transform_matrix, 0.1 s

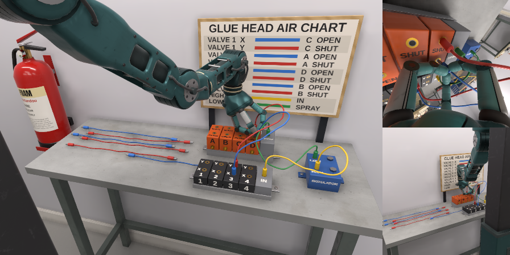R 555 -236 99, -17 -62 -77, -18 -75 64, 5, tips 0 -5 131, 12 7 137, -11 6 137. Base. Camera -189 -326 534, 80 35 -48, 37 -93 -5
matrix: 0.970 -0.177 -0.167 0.555 -0.243 -0.747 -0.619 -0.236 -0.015 0.641 -0.767 0.099; gripper: 0.005; thumb: 0.000 -0.005 0.131; index: 0.012 0.007 0.137; middle: -0.011 0.006 0.137
base: 0.000 0.000 0.000

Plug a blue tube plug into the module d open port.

matrix: 0.970 -0.178 -0.167 0.557 -0.243 -0.752 -0.612 -0.232 -0.017 0.634 -0.773 0.097; gripper: 0.000; thumb: 0.000 -0.005 0.132; index: 0.000 0.000 0.128; middle: 0.001 0.000 0.128
